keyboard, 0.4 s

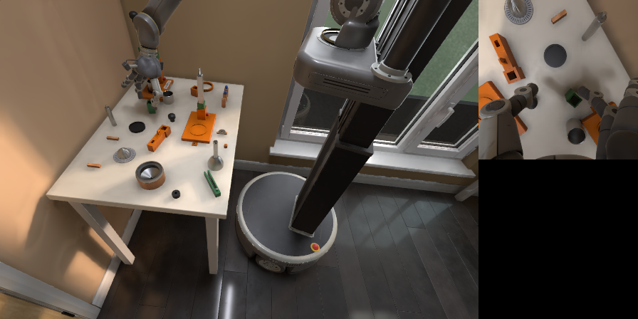R -348 561 830, -18 96 -22, -75 1 66, 77, tips 0 -51 176, 30 125 157, 0 49 178, -30 123 158. Base. Camera 1426, 6 74 67, 100 -8 0

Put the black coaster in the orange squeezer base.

> a34 f15 s38 i9 e7 l9 ring 0 1 -1
